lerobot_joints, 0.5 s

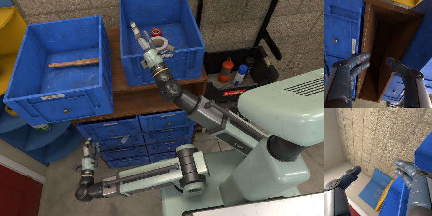R joints -63 121 86 90 38 43, 452 299 1562, 85 33 41, 50 -29 -82, 78, tips 0 -48 145, 12 47 147, -12 47 147. L joints 92 76 47 86 -95 87, 279 609 1078, 100 -6 -5, 6 18 98, 38, tips 0 28 146, 12 -27 146, -12 -27 146. Torso joints 692. Camera -186 284 2017, 55 -4 -84, -13 -99 -4
{"right_j1.pos": -63.3, "right_j2.pos": 121.1, "right_j3.pos": 85.6, "right_j4.pos": 90.2, "right_j5.pos": 37.9, "right_j6.pos": 42.9, "right_grip.pos": 62, "right_thumb_x.pos": 0.0, "right_thumb_y.pos": -47.8, "right_thumb_z.pos": 145.1, "right_index_x.pos": 11.5, "right_index_y.pos": 46.9, "right_index_z.pos": 146.7, "right_middle_x.pos": -11.5, "right_middle_y.pos": 47.2, "right_middle_z.pos": 146.8, "left_j1.pos": 91.7, "left_j2.pos": 76.3, "left_j3.pos": 46.9, "left_j4.pos": 85.9, "left_j5.pos": -94.5, "left_j6.pos": 86.8, "left_grip.pos": 30, "left_thumb_x.pos": 0.0, "left_thumb_y.pos": 28.1, "left_thumb_z.pos": 145.6, "left_index_x.pos": 11.5, "left_index_y.pos": -27.1, "left_index_z.pos": 146.4, "left_middle_x.pos": -11.5, "left_middle_y.pos": -27.1, "left_middle_z.pos": 146.2, "t1.pos": 691.9}

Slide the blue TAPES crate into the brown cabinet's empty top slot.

{"right_j1.pos": -40.4, "right_j2.pos": 120.8, "right_j3.pos": 31.4, "right_j4.pos": 74.4, "right_j5.pos": 4.4, "right_j6.pos": 69.4, "right_grip.pos": 62, "right_thumb_x.pos": 0.0, "right_thumb_y.pos": -48.0, "right_thumb_z.pos": 145.1, "right_index_x.pos": 11.5, "right_index_y.pos": 47.2, "right_index_z.pos": 146.7, "right_middle_x.pos": -11.5, "right_middle_y.pos": 47.4, "right_middle_z.pos": 146.8, "left_j1.pos": 91.7, "left_j2.pos": 76.3, "left_j3.pos": 46.8, "left_j4.pos": 85.9, "left_j5.pos": -94.5, "left_j6.pos": 86.8, "left_grip.pos": 30, "left_thumb_x.pos": 0.0, "left_thumb_y.pos": 28.5, "left_thumb_z.pos": 145.5, "left_index_x.pos": 11.5, "left_index_y.pos": -27.3, "left_index_z.pos": 146.4, "left_middle_x.pos": -11.5, "left_middle_y.pos": -27.2, "left_middle_z.pos": 146.2, "t1.pos": 691.9}
